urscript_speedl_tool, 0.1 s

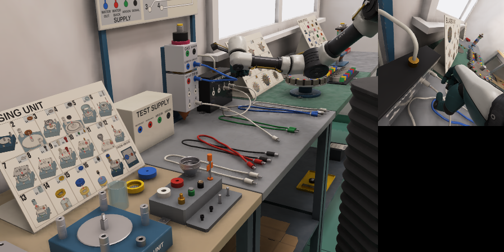R 183 426 1733, -13 97 19, 39 -12 91, 13, tips 17 27 107, 17 67 108, 7 43 74, -10 40 65, -22 40 59. Base. Camera 548, -1 34 94, 100 4 0

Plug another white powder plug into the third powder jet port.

speedl(in_tool([-0.052, -0.114, -0.025, 0.50, -0.49, -1.06]), a=5)
rq_move(220)
set_thumb([0.000, 0.000, 0.000])
set_index([0.000, 0.000, 0.000])
set_middle([0.000, 0.000, 0.000])
set_ring([0.000, 0.000, 0.000])
set_little([0.000, 0.000, 0.000])
set_base([0.000, 0.000, 0.00])
